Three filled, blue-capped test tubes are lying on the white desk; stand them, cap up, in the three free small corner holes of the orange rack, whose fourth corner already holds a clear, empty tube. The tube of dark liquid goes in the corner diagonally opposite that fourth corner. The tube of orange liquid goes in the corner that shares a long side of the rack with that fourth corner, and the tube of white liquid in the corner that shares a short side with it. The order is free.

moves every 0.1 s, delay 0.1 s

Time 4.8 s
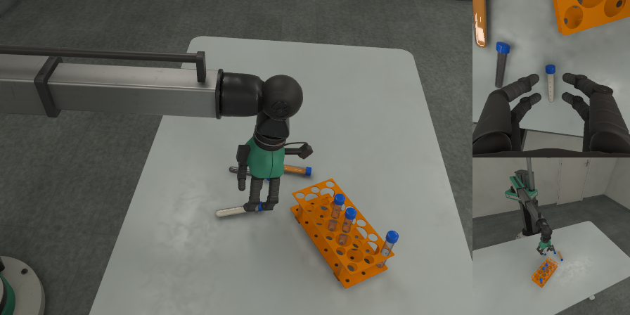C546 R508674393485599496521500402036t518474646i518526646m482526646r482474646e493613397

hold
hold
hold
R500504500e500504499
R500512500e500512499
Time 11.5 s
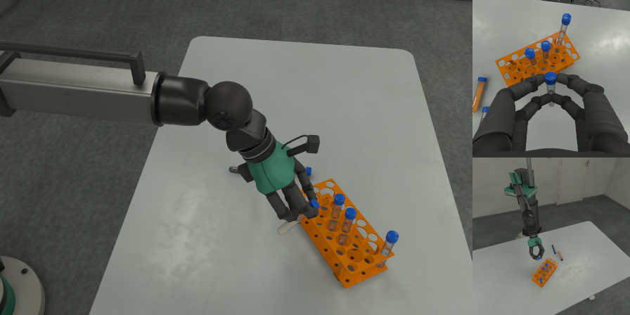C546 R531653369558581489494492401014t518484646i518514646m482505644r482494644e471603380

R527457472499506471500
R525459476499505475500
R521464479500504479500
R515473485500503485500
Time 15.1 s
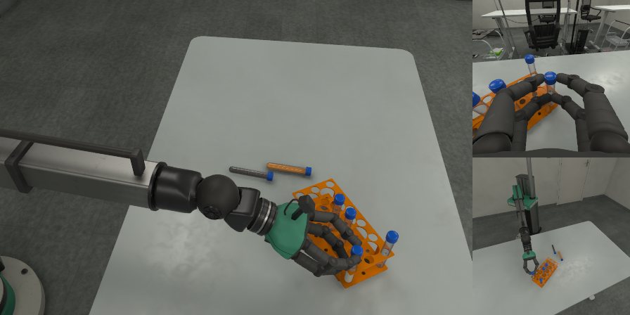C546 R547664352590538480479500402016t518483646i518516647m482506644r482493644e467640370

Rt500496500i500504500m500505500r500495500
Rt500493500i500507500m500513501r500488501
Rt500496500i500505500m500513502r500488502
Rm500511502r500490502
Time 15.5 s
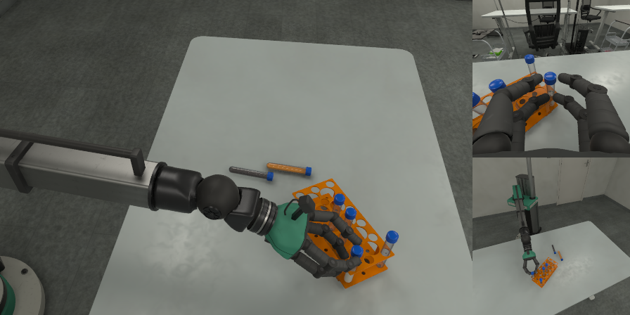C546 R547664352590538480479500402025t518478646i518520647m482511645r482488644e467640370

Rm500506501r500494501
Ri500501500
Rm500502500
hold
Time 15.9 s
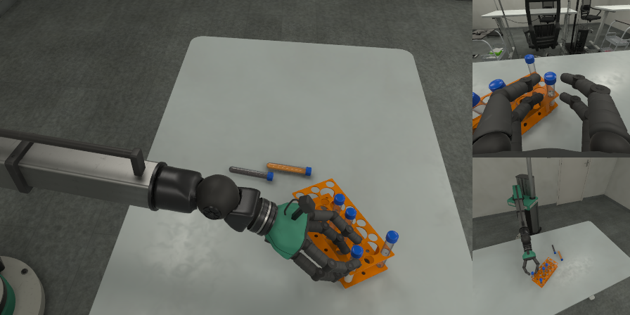C546 R547664352590538480479500402031t518476646i518523647m482522646r482478646e467640370

hold
R500498500
R500493500e500493500
R500486500e500486500
R500478500e499481500
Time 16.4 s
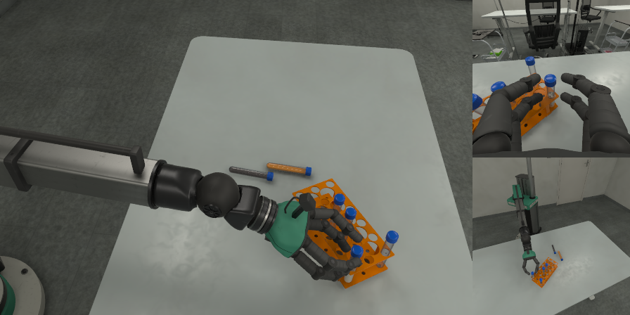C546 R547662352590538480479500402031t518476646i518523647m482523646r482477646e467639370

R500473500e499478500
R500472500e498478500
R500473500e499478500
R500475500e499479500
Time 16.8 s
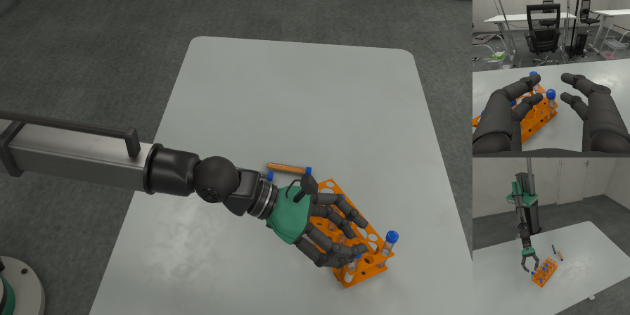C546 R547651352591536480479500402031t518476646i518523647m482523646r482477646e467630370

R500476500e500479500
R500476500e500479500
R500476500e500478500
R500480500e501478500
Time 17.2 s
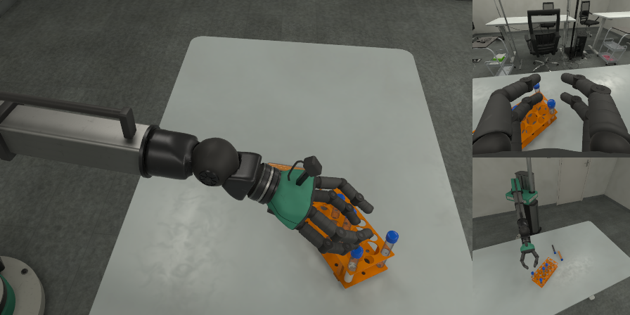C546 R547641352591536480479500402031t518476646i518523647m482523646r482477646e467620370

R500487500e501483500
hold
hold
R499502509500499500500
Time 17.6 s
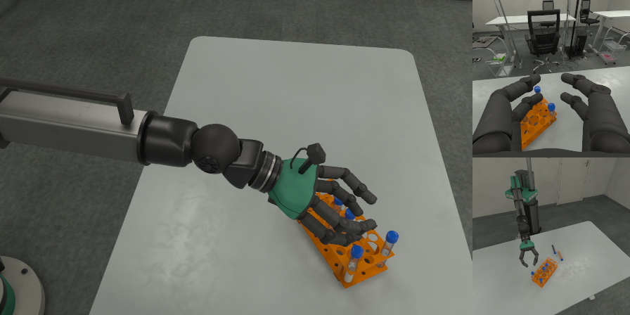C546 R547636352590538480479500402031t518476646i518523647m482523646r482477646e467613370

R497502520500498501500
R494507538501496503500
R492512552503495506500
R491516558503495509500
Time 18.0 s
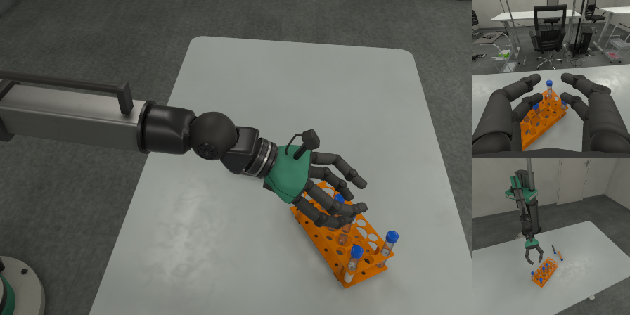C546 R545639365590542485483500401031t518476646i518524647m482523646r482477646e466613376

R492520556504496511500
R492525555505496514500
R492529552505496517500
R493533549505497521500
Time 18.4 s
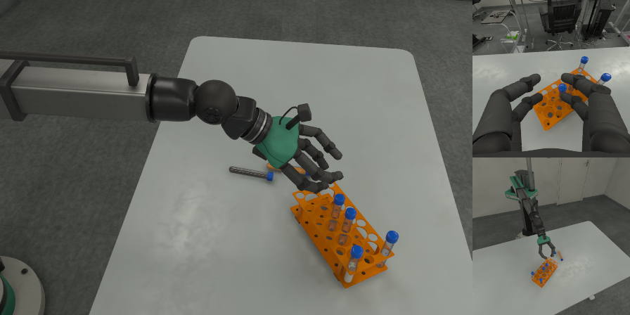C546 R541649390581558493489504401031t518476646i518524647m482523646r482477646e466613394

R495536545505498524500
R496536540505500527500
R497534534505501529500
R498530529505502531500
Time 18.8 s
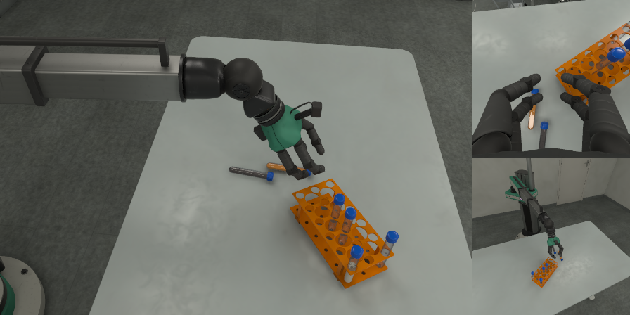C546 R537664409554584499488506401031t518476646i518524647m482523646r482477646e476613408

R500524523504502532500
R501514515502502525500
R501505506501501512500
hold
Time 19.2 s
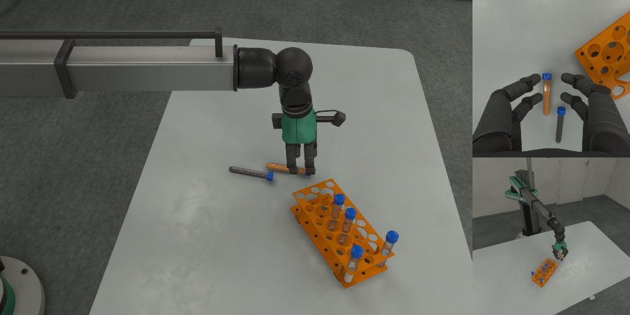C546 R536673418518598501483504402031t518476646i518524647m482523646r482477646e499613416

hold
hold
hold
R500501500500501502500
R500502501500501505500
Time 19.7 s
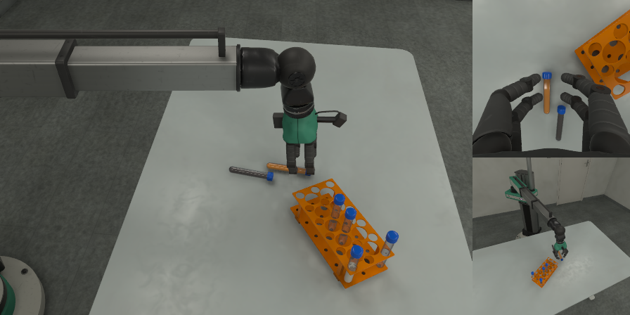C546 R536673418517599502483505402031t518476646i518524647m482523646r482477646e500613416

R501503503500501509500
R502503504501501512500
R502501504501502514500
R502499503501502514500
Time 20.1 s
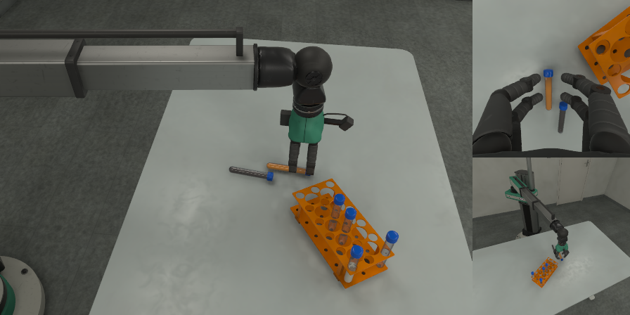C546 R536674419502600502481503402031t518476646i518524647m482523646r482477646e508613417

R501499503500501511500
R501499502500500507500
hold
hold
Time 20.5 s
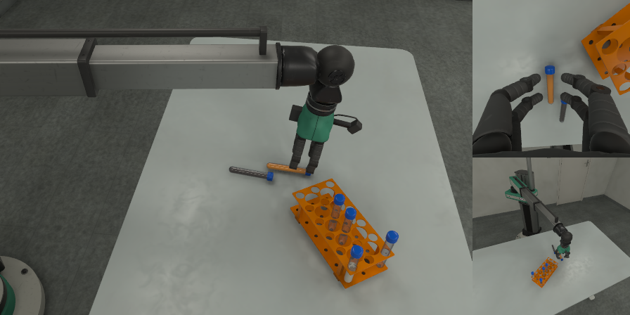C546 R536674420488599502479500402031t518476646i518524647m482523646r482477646e518613418

hold
R500502500
R500509500e500509500
R500516500e500516500
R500520500e500520500
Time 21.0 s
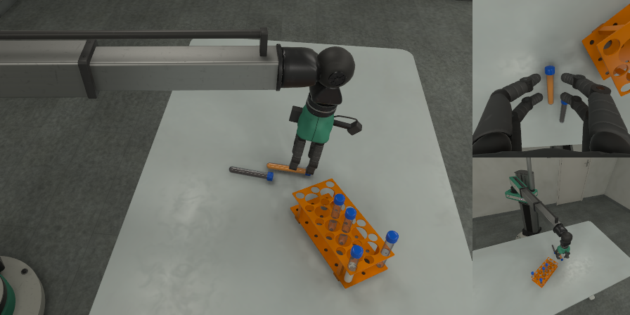C546 R536676420488599502479500402031t518476646i518524647m482523646r482477646e518615418

R500517500e500517500
R500509500e500510500
R500502500
hold
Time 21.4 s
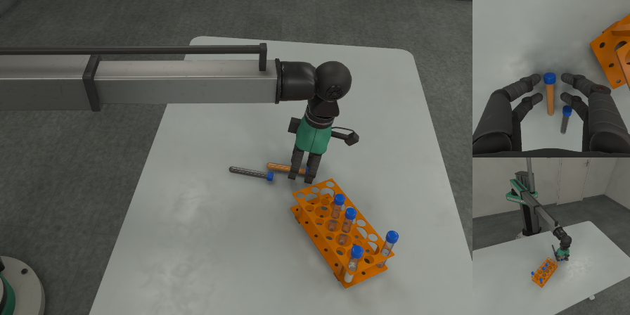C546 R536682420488599502479500402031t518476646i518524647m482523646r482477646e518621418

hold
hold
Rt500505500i500495500m500496500r500504500
hold
Rt500505500i500495500m500496500
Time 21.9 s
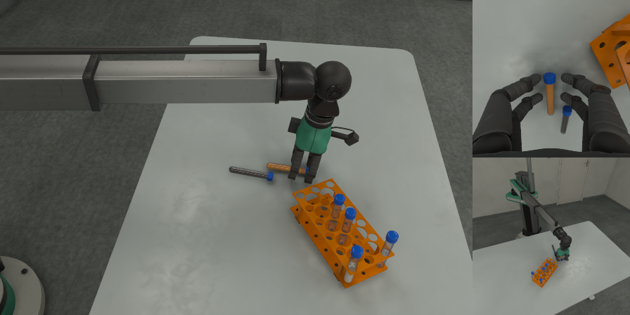C546 R536682420488599502479500402030t518477646i518523647m482523646r482478646e518621418

Rt500505500i500495500m500496500r500504500
Rt500505500i500495500m500496500r500504500
Rt500505500i500495500m500496500
Rt500499500i500499500m500496500r500504500
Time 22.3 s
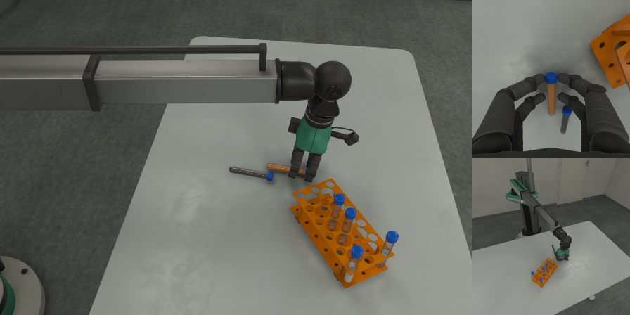C546 R536682420488599502479500402018t518483647i518517647m482518646r482482646e518621418

Ri500500499m500496500r500504500
Rm500496500r500504500
Rm500496500r500504500
Rm500496500r500504500
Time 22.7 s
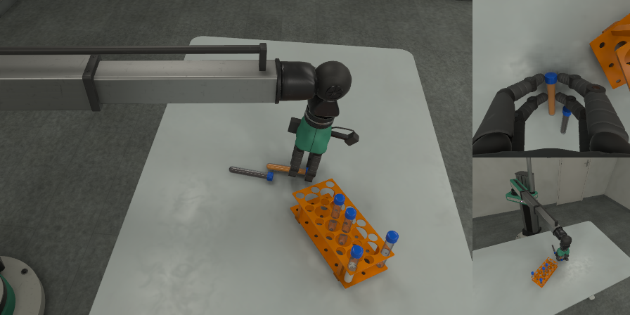C546 R536682420488599502479500402019t518482647i518517647m482513646r482487646e518621418

Rt500504499i500496499m500496499r500504499
Rt500509497i500488496m500489495r500511495
Rt500514494i500481492m500482491r500518491
Ri500481492m500481491r500519491
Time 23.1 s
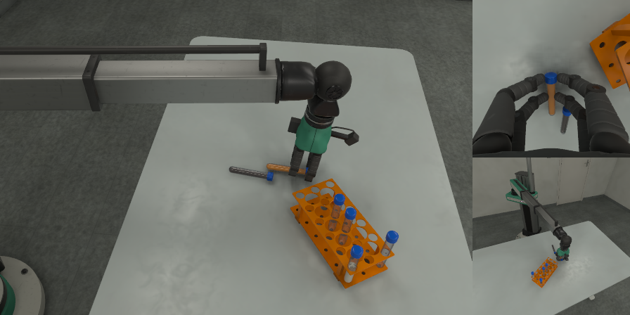C546 R536682420488599502479500402016t518484646i518516646m482512646r482488646e518621418

Rm500484493r500515493
Rr500515493
Rm500484493
hold
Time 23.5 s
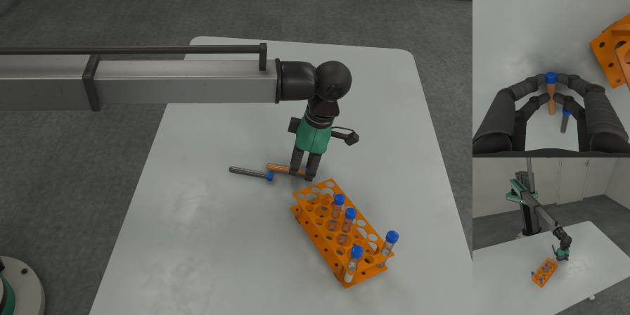C546 R536682420488599502479500402014t518485646i518515646m482510645r482490645e518621418

R500500500
R500495500e499494500
R500486500e499486500
R500477500e500480500
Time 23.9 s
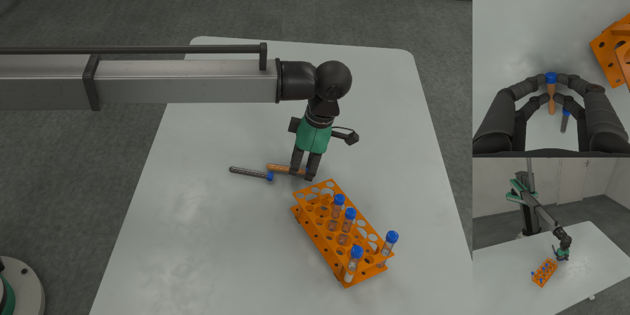C546 R536681420488599502479500402014t518485646i518515646m482509645r482490645e518620418

R500473500e501478500
R500471500e502478500
R500472500e501478500
R500474500t500510496i500484494m500492496r500509496e500478500
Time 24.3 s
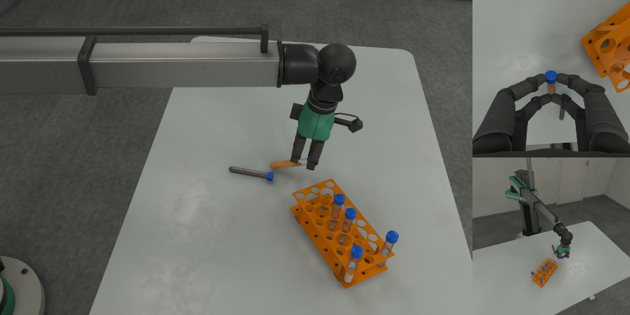C546 R536672420488599502479500402014t518485646i518515646m482505644r482494644e518611418

R500480500t500508497i500487495m500494497r500506497e498480500
R500489500
Rt500504498i500492497m500499499r500501499
hold
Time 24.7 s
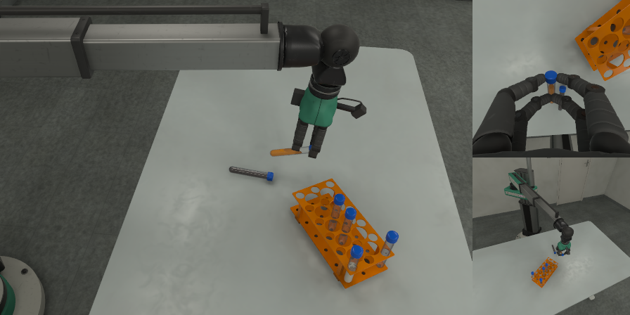C546 R536664420488599502479500402014t518485646i518515646m482506644r482494644e518603418

hold
hold
R500501499500500497500
R500501497499500494500
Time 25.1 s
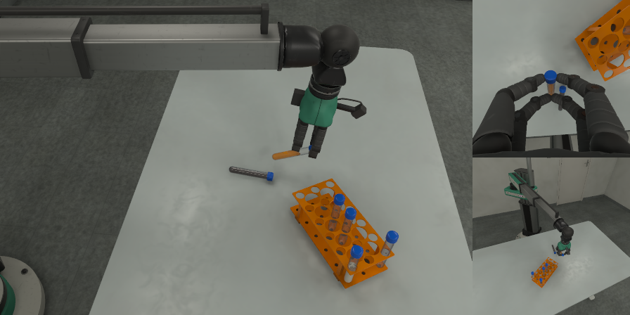C546 R536664420488599502479500402015t518484646i518515646m482506644r482493644e518603418

R500501493498499488500
R500500491497498482500
R500496488497497477500t500506498m500497499r500503499
R501490487496497473500t500508498i500489496m500495498r500505498
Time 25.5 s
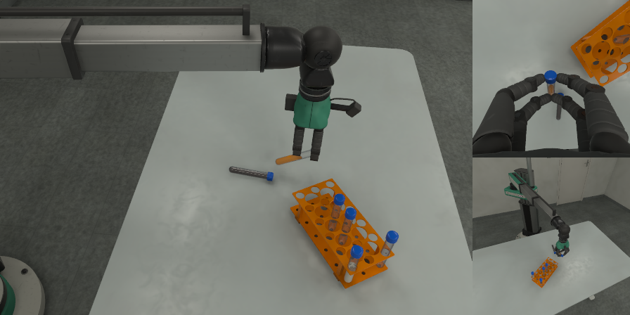C546 R537664418506600500481501402015t518484646i518515646m482506644r482493644e508603417

R502483485496497470500t500506498i500491497m500497499r500503499
R502476485496497469500t500507498i500489496m500495499r500505499
R504469485496497469500t500509497i500487495m500493498r500507498
R505463485495496469500t500510496i500485494m500491496r500509496
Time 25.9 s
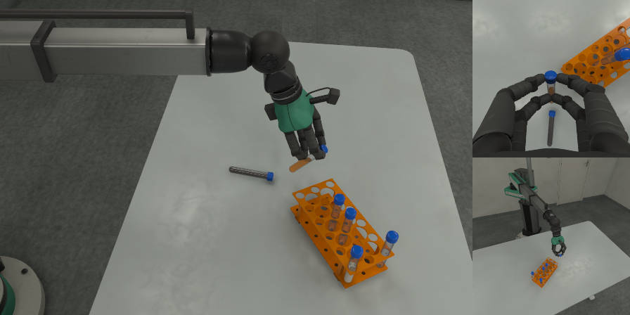C546 R539657411547588496486503401015t518484646i518515646m482506644r482493644e485603413

R505458484495496469500t500511496i500484493m500490495r500511495
R505454484496497470500t500512495i500482492m500488494r500512494
R506456486497498473500
R506460489497498477500t500514495i500481492m500487494r500513494
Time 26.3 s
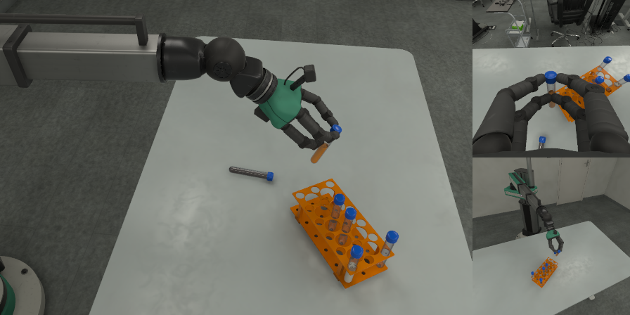C546 R542639404581558495493502400014t518485646i518515646m482505644r482494644e467603408

R505471492497498484500
R503482494499499490500
R502491497
R500497500500500498500
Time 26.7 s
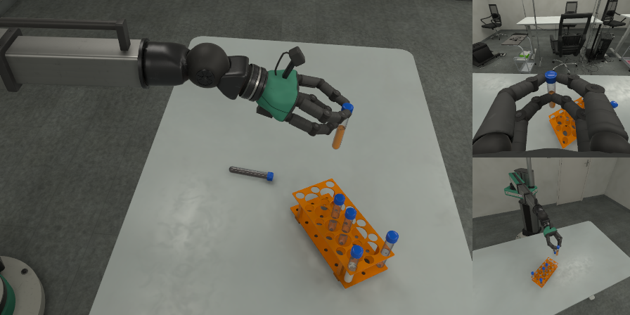C546 R544626400593537496496501400014t518485646i518515646m482505644r482494644e462603404

R500499501
hold
hold
hold
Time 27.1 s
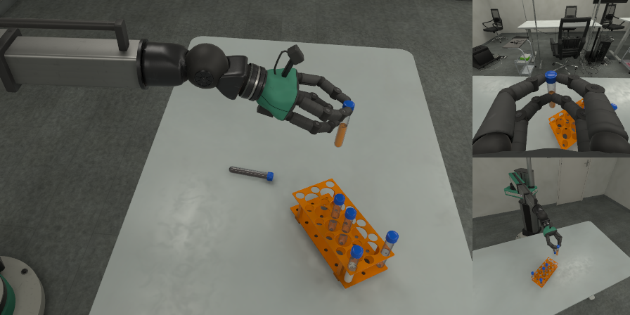C546 R544625400593535496496501400014t518485646i518515646m482505644r482494644e462603404

R500502500
R500506500e500506500
R500512500e500512500
R500518500e500518500
